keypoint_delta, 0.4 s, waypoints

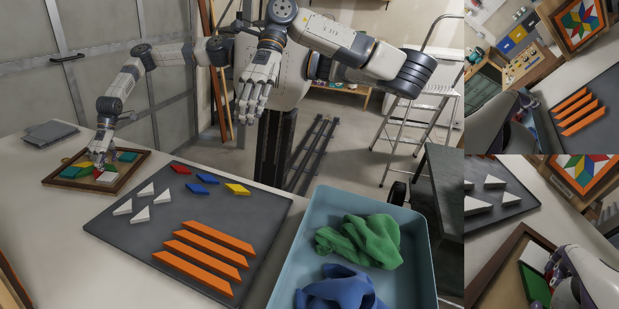R -436 576 847, 4 100 -1, -20 0 -98, 30, tips 16 15 107, 16 78 107, 6 44 73, -10 41 63, -21 39 58. L 50 249 620, 0 100 0, 45 0 89, 96, tips 15 12 123, 21 -106 124, 4 -106 125, -13 -107 122, -28 -104 102. Base. Camera 608, 1 52 86, 100 -3 0

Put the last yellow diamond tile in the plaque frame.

R641482472498499507499499498t500500500i500501500m500500500r500499502l500500501 L500500500 B500500500
